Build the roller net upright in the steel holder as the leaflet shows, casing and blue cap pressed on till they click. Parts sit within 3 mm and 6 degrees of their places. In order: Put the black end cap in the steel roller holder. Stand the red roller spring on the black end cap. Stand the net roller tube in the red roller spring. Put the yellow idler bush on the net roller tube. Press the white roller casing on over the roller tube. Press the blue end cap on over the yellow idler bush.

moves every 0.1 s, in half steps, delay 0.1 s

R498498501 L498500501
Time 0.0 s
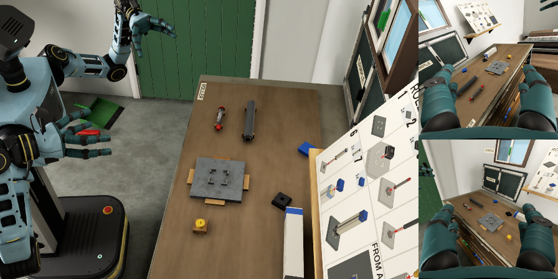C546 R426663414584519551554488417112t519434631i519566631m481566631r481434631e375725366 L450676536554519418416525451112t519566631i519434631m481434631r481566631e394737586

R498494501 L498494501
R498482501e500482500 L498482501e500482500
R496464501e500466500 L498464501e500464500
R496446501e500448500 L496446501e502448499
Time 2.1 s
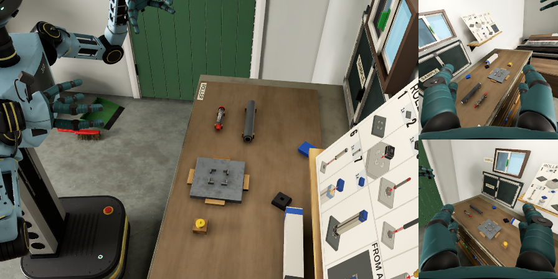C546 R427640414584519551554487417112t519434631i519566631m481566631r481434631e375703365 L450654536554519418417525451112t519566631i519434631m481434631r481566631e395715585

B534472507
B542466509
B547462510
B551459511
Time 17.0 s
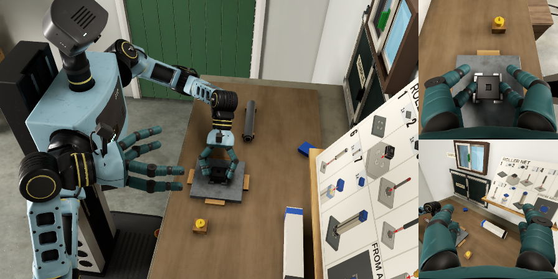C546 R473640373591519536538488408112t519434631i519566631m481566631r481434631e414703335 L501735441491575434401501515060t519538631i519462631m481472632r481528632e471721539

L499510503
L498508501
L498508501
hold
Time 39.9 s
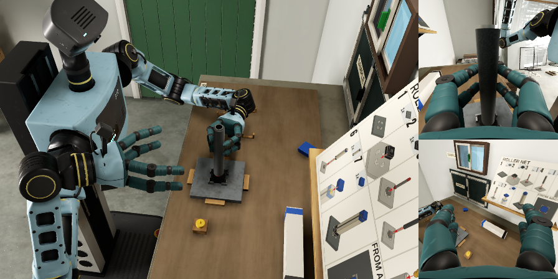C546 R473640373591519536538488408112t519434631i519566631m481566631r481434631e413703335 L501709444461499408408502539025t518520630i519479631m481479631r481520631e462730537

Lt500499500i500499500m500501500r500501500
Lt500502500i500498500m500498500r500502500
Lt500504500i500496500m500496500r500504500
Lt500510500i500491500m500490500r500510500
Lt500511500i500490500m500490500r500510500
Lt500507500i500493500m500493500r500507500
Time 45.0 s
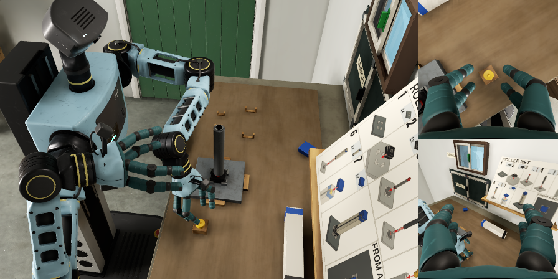C546 R473640373591519536538488408112t519434631i519566631m481566631r481434631e413703335 L487729401533590473436500423048t518532631i519468631m481468631r481532631e487679491

hold
L499500503
L499498503500500500500
hold
L502504499t500498500i500503499m500504499r500497500
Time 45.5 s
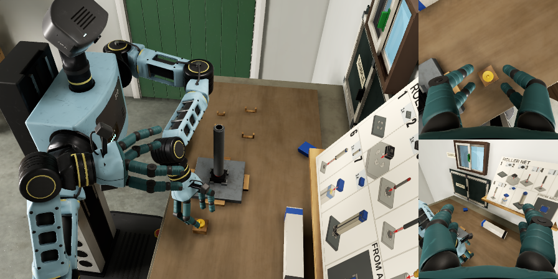C546 R473640373591519536538488408112t519434631i519566631m481566631r481434631e413703335 L487731400533591474437500422048t518532631i519468631m481468631r481532631e486680490

L508516498500498500500t500492499i500513498m500513498r500487498
L513528494t500497500i500505500m500505500r500496500
L514534491t500490498i500515497m500515497r500485497
L514532491t500501501i500497501m500497501r500504501
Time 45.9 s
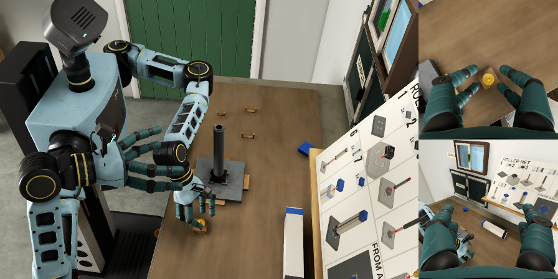C546 R473640373591519536538488408112t519434631i519566631m481566631r481434631e413703335 L488734399533591474438501422036t518527630i519475630m481475630r481525630e486681489

L508526493t500502501
L505518496
hold
L501502502m500498500
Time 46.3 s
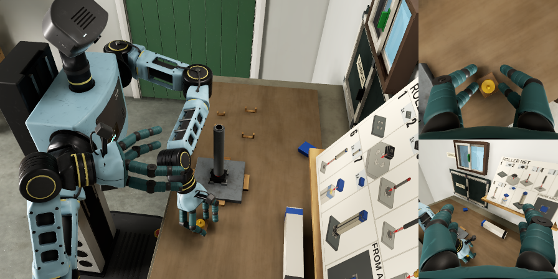C546 R473640373591519536538488408112t519434631i519566631m481566631r481434631e413703335 L490739398533591474438501421038t518527631i519473631m481474631r481527631e485684488

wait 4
L499498504
hold
hold
hold
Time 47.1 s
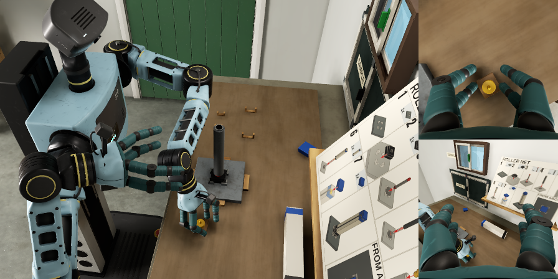C546 R473640373591519536538488408112t519434631i519566631m481566631r481434631e413703335 L490739398534591474438500422039t518528631i519472631m481472631r481528631e485684488

hold
Lm500505502r500496502
Lm500508499r500492499
Lm500509499r500491499
Lm500510498r500490498
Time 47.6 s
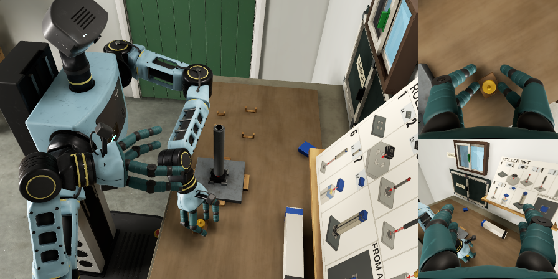C546 R473640373591519536538488408112t519434631i519566631m481566631r481434631e413703335 L490739398534591474438500422039t518528631i519472631m481477632r481524631e485684488

Lm500509498r500491498
Lm500509498r500490498
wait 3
L499482503
L499462503
L499438504
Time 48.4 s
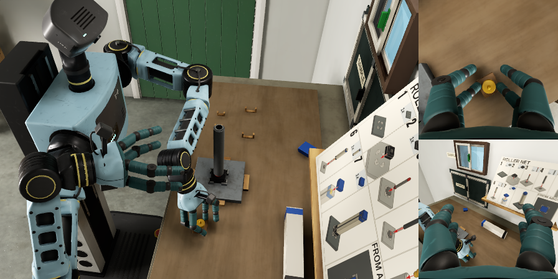C546 R473640373591519536538488408112t519434631i519566631m481566631r481434631e413703335 L490738398534591474438501421039t518528631i519472631m481481631r481522632e485683488

L499420509m500504499
L500398519
L501402525
L502434518
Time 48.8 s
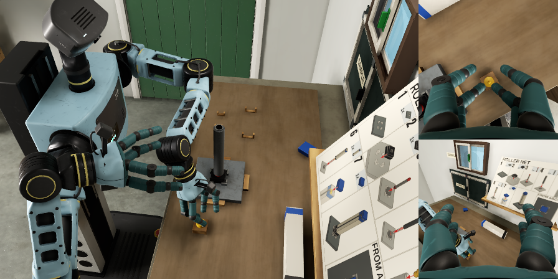C546 R473640373591519536538488409112t519434631i519566631m481566631r481434631e413703335 L490726399534590474438500422039t518528631i519472631m481488629r481513629e486678489

Lr500499500
hold
hold
L492516500t500502500i500497500m500482502r500517502
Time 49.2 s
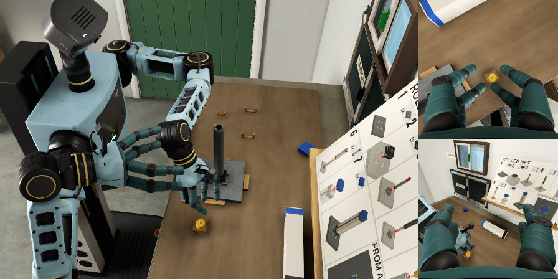C546 R473640373591519536538488409112t519434631i519566631m481566631r481434631e413703335 L491717401534591474438500422039t518528631i519472631m481488629r481513629e486674491

L487534500
L483548499i500498500
L482550497
L482548497
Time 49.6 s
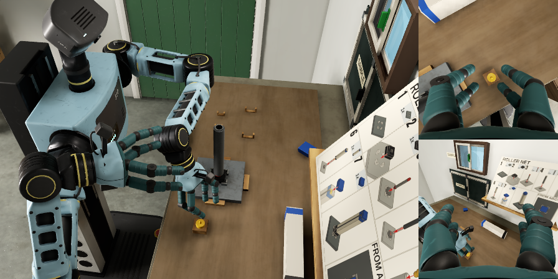C546 R473640373591519536538488408112t519434631i519566631m481566631r481434631e413703335 L489722401534591474438501421043t518529631i519470631m481473631r481527631e486676490

L485540498498502501500
L490528501r500501500
hold
hold
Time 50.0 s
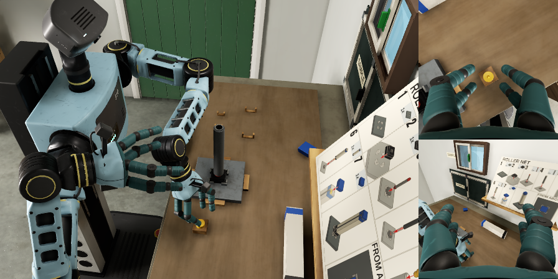C546 R473640373591519536538488408112t519434631i519566631m481566631r481434631e413703335 L487730400533591474438500422043t518530631i519470631m481470631r481529631e486679490

hold
hold
L504510499
L509524495500498500500
L512534492
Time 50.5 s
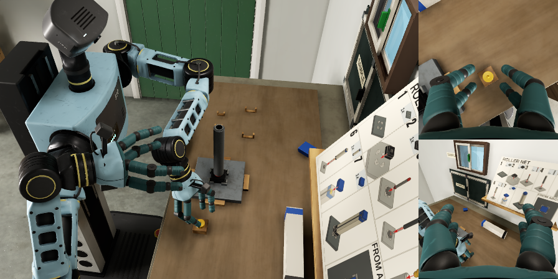C546 R473640373591519536538488408112t519434631i519566631m481566631r481434631e413703335 L487731400533591473437500422043t518530631i519470631m481470631r481530631e486680490

L512536490
L508532493
L507524496
hold
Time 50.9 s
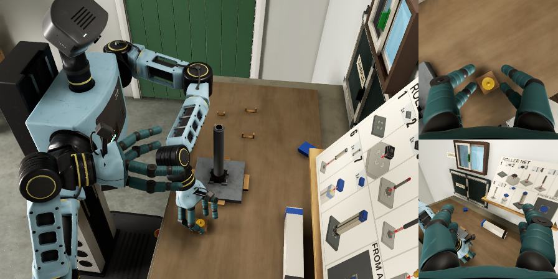C546 R473640373591519536538488408112t519434631i519566631m481566631r481434631e413703335 L489737398533591474438500421043t518530631i519470631m481470631r481530631e485682488

L500504500
hold
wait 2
Lm500507500r500492500
hold
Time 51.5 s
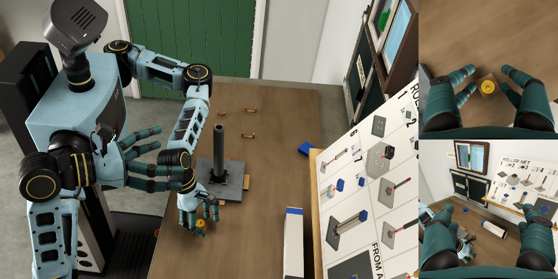C546 R473640373591519536538488408112t519434631i519566631m481566631r481434631e413703335 L490738398533591474438500421043t518530631i519470631m481470631r481530631e485683488

Lm500508499r500491499
L499500503m500508499r500491499
Lm500508499r500491499
Lm500508499r500492499
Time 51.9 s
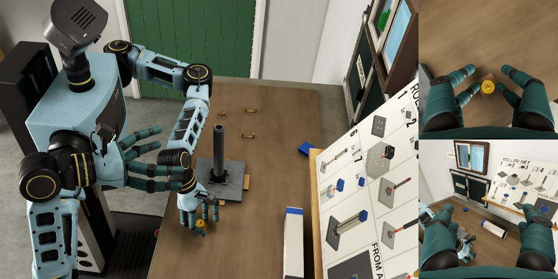C546 R473640373591519536538488408112t519434631i519566631m481566631r481434631e413703335 L490738398533591474438500421043t518530631i519470631m481478631r481521631e485683488

Lm500508499r500491498
Lr500491497
hold
hold
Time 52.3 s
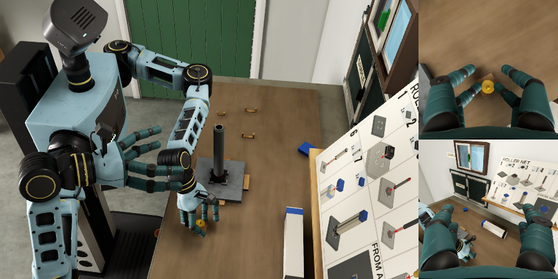C546 R473640373591519536538488408112t519434631i519566631m481566631r481434631e413703335 L490738398533591474438500421043t518530631i519470631m481481631r481518631e485683488

hold
L499482503m500508498
L499462503
L499436503
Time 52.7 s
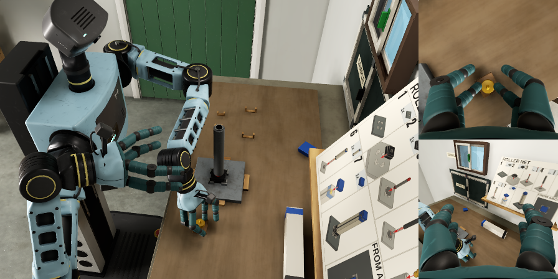C546 R473640373591519536538488408112t519434631i519566631m481566631r481434631e413703335 L490737398533591474438500421043t518530631i519470631m481481631r481518631e485683488

L499416504
L501394510
L506376519500502500500
L510368532500504500500
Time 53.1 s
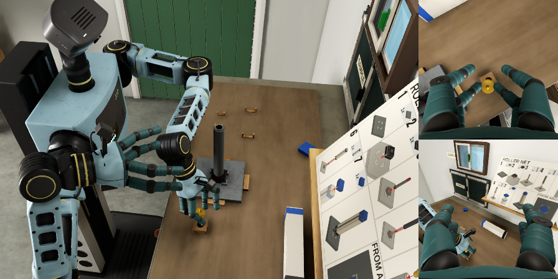C546 R473640373591519536538488409112t519434631i519566631m481566631r481434631e413703335 L490722399533591474438500421043t518530631i519470631m481481631r481518631e486677488

L514368544502506499500
L518372557502508499500
L521376569502508499500e508458552
L525384580500510500500
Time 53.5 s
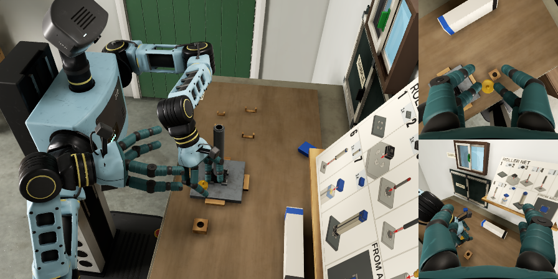C546 R473640373591519536538488409112t519434631i519566631m481566631r481434631e413703335 L493700406532591473435500424043t518530631i519470631m481481631r481518631e487667494

L525392588500510500500
L528402598500510500500
L529414606500512500500
L530432612502512499500
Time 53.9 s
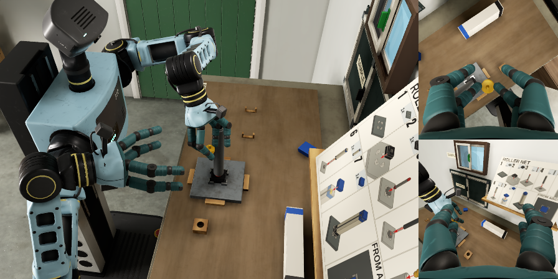C546 R473640373591519536539488409112t519434631i519566631m481566631r481434631e413703335 L498681421531590470431500428043t518530631i519470631m481481631r481518631e488661506

L530454610502512499500
L523484589
L515508562501506502500
L508516533
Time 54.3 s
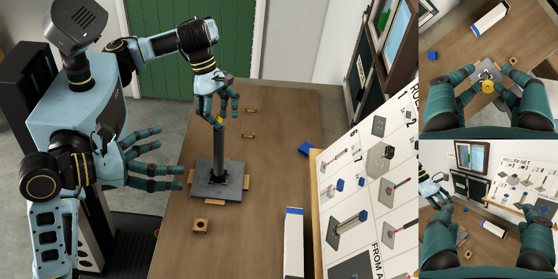C546 R473640373591519536539488409112t519434631i519566631m481566631r481434631e413703335 L503674438529590468426500433043t518530631i519470631m481481631r481518631e488661521

hold
L499504504
L499502503502500499500
hold
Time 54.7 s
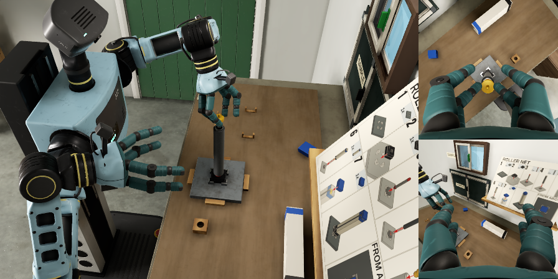C546 R473640373591519536538488408112t519434631i519566631m481566631r481434631e413703335 L503676441528591468425500434043t518530631i519470631m481481631r481518631e488663525

hold
L497504503
L496508501501500497500
L496512501501500496500
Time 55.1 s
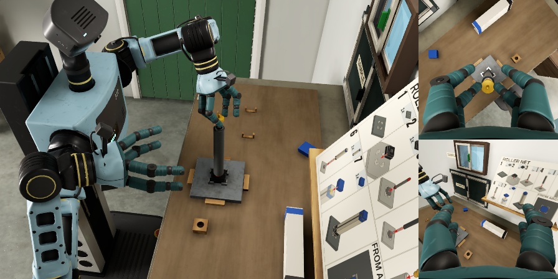C546 R473640373591519536538488408112t519434631i519566631m481566631r481434631e413703335 L503677441528591469425501434043t518530631i519470631m481481631r481518631e488663525

L497512503
L499512503501500497500
L499512503
L499512503
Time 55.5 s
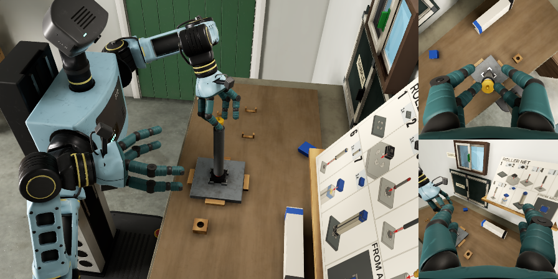C546 R473640373591519536538488409112t519434631i519566631m481566631r481434631e413703335 L503679441530590470425503434043t518530631i519470631m481481631r481518631e489664526

L497512503
L497510503
L499510503
L499510503
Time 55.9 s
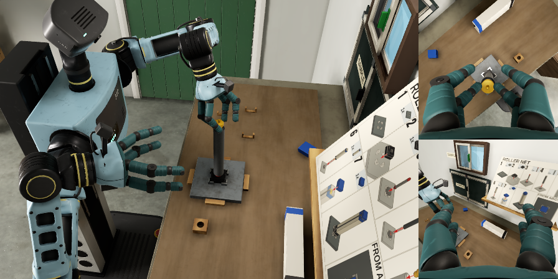C546 R473640373591519536538488409112t519434631i519566631m481566631r481434631e413703335 L503681441530590470425503434043t518530631i519470631m481481631r481518631e489665526

L499512503
L499510503
L499510503
hold
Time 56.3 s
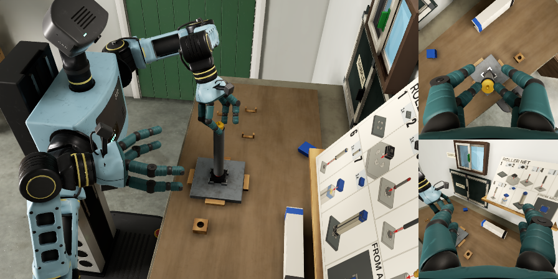C546 R473640373591519536538488408112t519434631i519566631m481566631r481434631e413703335 L503683441530591470425503434043t518530631i519470631m481481631r481518631e489666526

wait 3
Lm500504499r500496499
Lm500501500r500501500
Lt500502500i500498500m500498500r500502500
Lt500505500i500495500m500496500r500504500
Lt500511500i500489500m500483499r500517500
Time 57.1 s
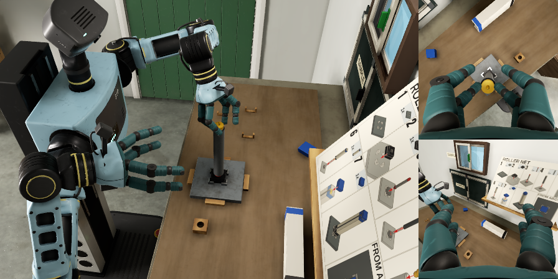C546 R473640373591519536538488408112t519434631i519566631m481566631r481434631e413703335 L503684441530591470425503434044t518530631i519470631m481480632r481519631e489666526

Lt500507500i500493500m500482499r500519500
Lt500503500i500496500m500487500r500515500
Lm500494500r500507500
L495490506
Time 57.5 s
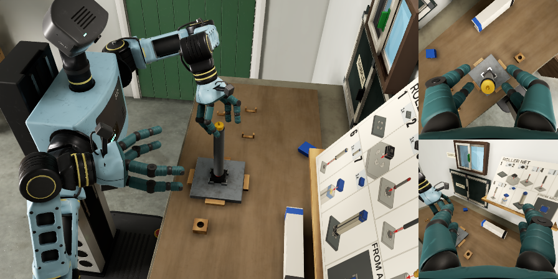C546 R473640373591519536538488408112t519434631i519566631m481566631r481434631e413703335 L503684441530591470425503434060t518538631i519462631m481464631r481535631e489666526

L491476511
L486462517
L484458522498498501500
L482464529495490504500
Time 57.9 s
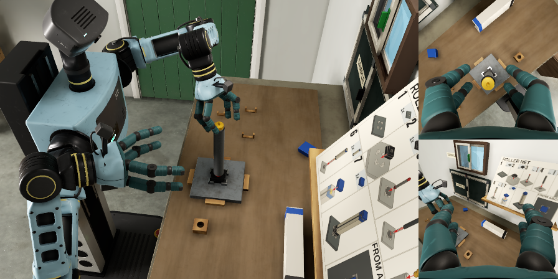C546 R473640373591519536538488408112t519434631i519566631m481566631r481434631e413703335 L502681442530590470425503434059t518538631i519462631m481463631r481537631e489665527

L484476536490480507500
L485486546486470510500e486494550
L486494557483464514500e480492563
L486498563482462516500
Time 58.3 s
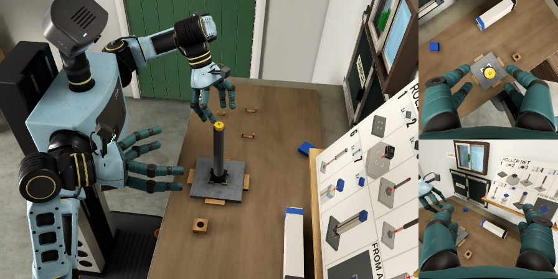C546 R473640373591519536538488409112t519434631i519566631m481566631r481434631e413703335 L500676447530590468432497427059t518538631i519462631m481462631r481537631e487663532

L489502564482462516500
L492504563482462516500
L497508559482460516500
L499510559483460518500
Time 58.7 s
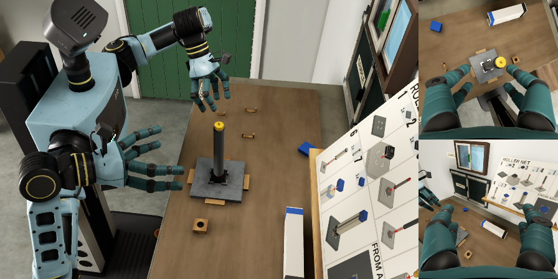C546 R473640373591519536539488409112t519434631i519566631m481566631r481434631e413703335 L498676458530589465451483414059t518538631i519462631m481462631r481537631e483664544

L503512556483460518500
L506514555483462518500
L510516551483462518500
L513518550483462520500
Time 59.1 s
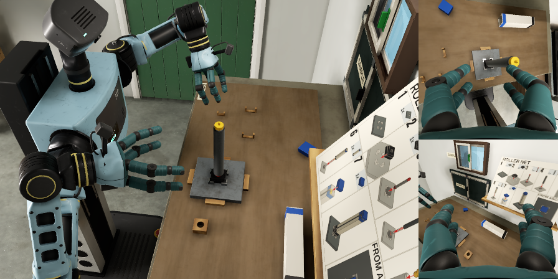C546 R473640373591519536539488409112t519434631i519566631m481566631r481434631e413703335 L499678467529588462475469408059t518538631i519462631m481462631r481537631e478668554

L517520547483462520500
L518524545483462520500
L521524542483462518500
L523526539483462518500
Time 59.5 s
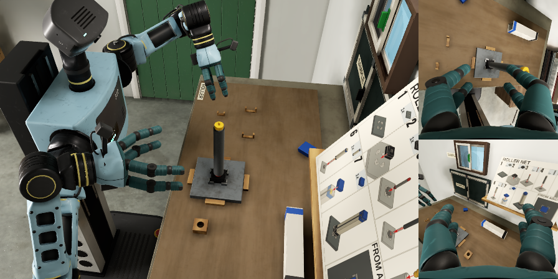C546 R473640373591519536539488409112t519434631i519566631m481566631r481434631e413703335 L502681475528587459501457410059t518538631i519462631m481462631r481537631e472672562

L526528536483462520500
L530530535483462520500
L533530532483462520500
L536532529483462520500
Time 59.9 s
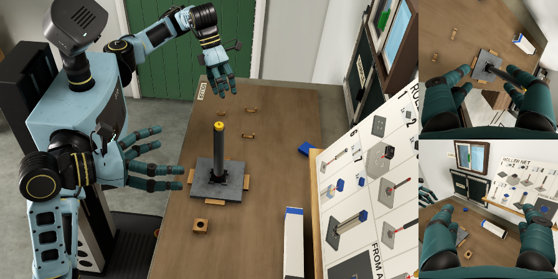C546 R473640373591519536538488409112t519434631i519566631m481566631r481434631e413703335 L507686482527586456527450418059t518538631i519462631m481462631r481537631e467676568

L538534528483462520500
L541536525484462522500
L543538522484464522500
L546538519484464522500
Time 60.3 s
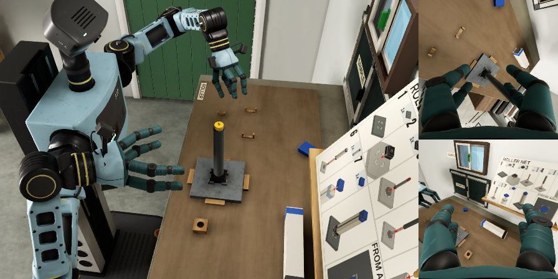C546 R473640373591519536538488409112t519434631i519566631m481566631r481434631e413703335 L513692486526585454551447432059t518538631i519462631m481462631r481537631e463678571

L549540516483464520500
L550542514484462522500
L554542511484462522500
L555544508484464522500
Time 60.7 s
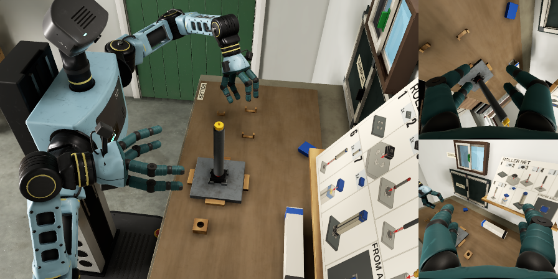C546 R473640373591519536538488409112t519434631i519566631m481566631r481434631e413703335 L522699489525583451571449451059t518538631i519462631m481462631r481537631e463681571

L556544506484464522500
L554544504486466521500
L549538502487470519500
L540530500490476514500
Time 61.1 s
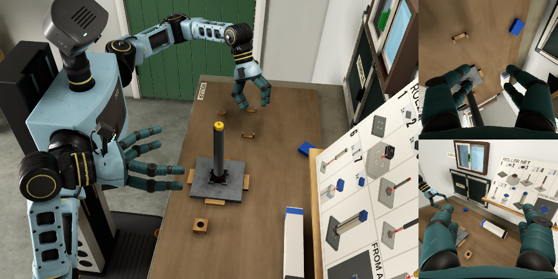C546 R473640373591519536538488408112t519434631i519566631m481566631r481434631e413703335 L532707490524582448586457472059t518538631i519462631m481462631r481537631e465684569

L529522499493482511500
L519514500495488506500
L509508501497494503500
L502502499
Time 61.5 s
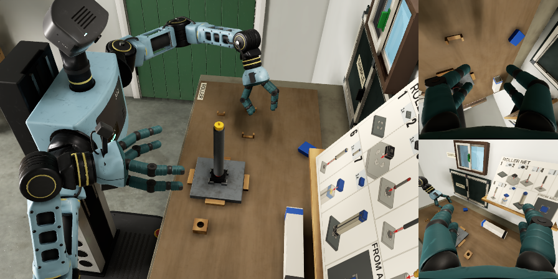C546 R473640373591519536538488408112t519434631i519566631m481566631r481434631e413703335 L538712490524581447592463485059t518538631i519462631m481462631r481537631e468686566

hold
hold
hold
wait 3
B500501497
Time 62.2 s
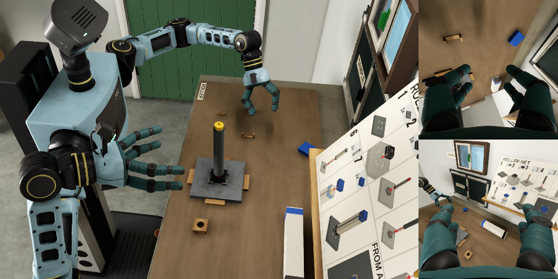C546 R473640373591519536538488409112t519434631i519566631m481566631r481434631e413703335 L539712490524581447592463486059t518538631i519462631m481462631r481537631e468686566

B499503487
B499506472
B498508456
B498511444
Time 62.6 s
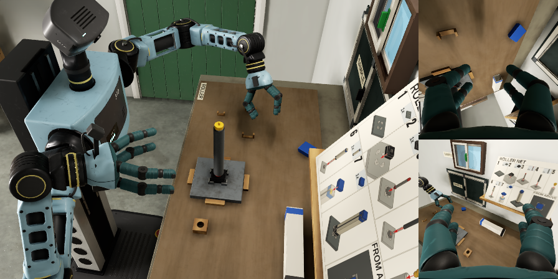C546 R468640371593519531534488407112t519434631i519566631m481566631r481434631e409703335 L540712484522581445591463481059t518538631i519462631m481462631r481537631e472686565

B497513435
B497515428
B497515424
L498498501 B497515424
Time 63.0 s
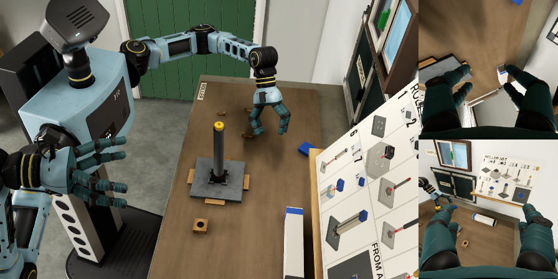C546 R450640364597519512515488402112t519434631i519566631m481566631r481434631e386703340 L542712461511581442586463464059t518538631i519462631m481462631r481537631e489686555

B497514428
B497513435
B498511444
B498509456
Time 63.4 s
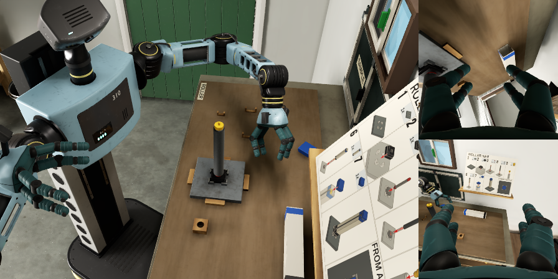C546 R429640362598519493495488401112t519434631i519566631m481566631r481434631e361703351 L539712438499581441577463448059t518538631i519462631m481462631r481537631e507686539

B499506471
B499503486
hold
hold
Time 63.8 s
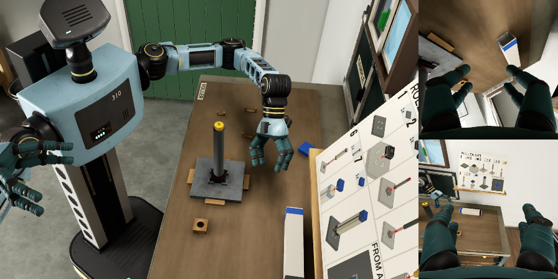C546 R422640362597519485488488402112t519434631i519566631m481566631r481434631e351703358 L537712429494581442573463442059t518538631i519462631m481462631r481537631e514686531

hold
hold
L504504499499496503500
L510510493500492506500
L521518485499486511500
